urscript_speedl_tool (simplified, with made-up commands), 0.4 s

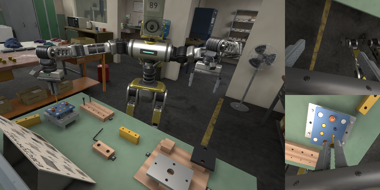R -432 401 702, 1 100 1, -100 1 1, 9. L 332 298 689, 0 100 0, -88 0 48, 110. Base. Camera 590, 4 47 88, 100 -9 0

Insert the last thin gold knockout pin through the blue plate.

right: speedl(in_tool([0.008, 0.018, 0.048, 0.00, 0.00, -0.01]), a=5)
right: rq_move(254)
left: speedl(in_tool([0.000, 0.000, 0.000, 0.00, 0.00, 0.00]), a=5)
left: rq_move(0)
set_base([0.000, 0.000, 0.000])
